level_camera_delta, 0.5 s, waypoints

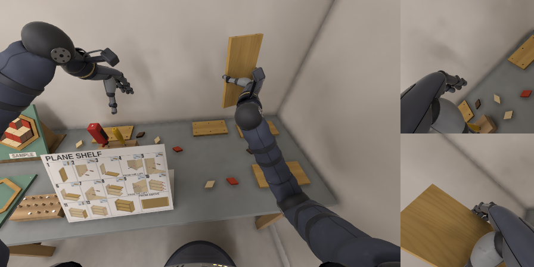R 142 235 516, -42 0 91, 91 0 42, 96, tips 15 -12 121, 21 118 116, 4 118 116, -13 118 114, -28 112 97. L -268 283 421, 0 100 0, -10 0 -100, 96, tips 15 12 123, 21 -106 124, 4 -106 125, -13 -107 122, -28 -104 102. Base. Head 0 47. Camera 675, 0 73 68, 100 0 0

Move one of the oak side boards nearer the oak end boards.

R501499500500500500500t502523504i500487505m500495502r500496502l500500500 L500500500 B501500490 E499500
